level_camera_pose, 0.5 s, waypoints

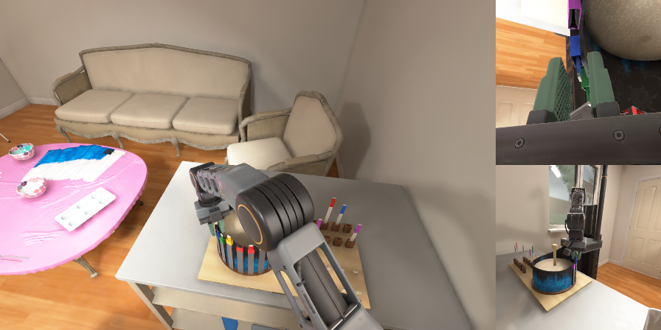R -100 635 414, 13 95 -29, 91 1 41, 20. Base. Camera 1574, 0 66 75, 100 0 0
R475659354513595471591501541020 B500500500

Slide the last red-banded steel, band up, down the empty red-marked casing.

R479644355508595469596501528020
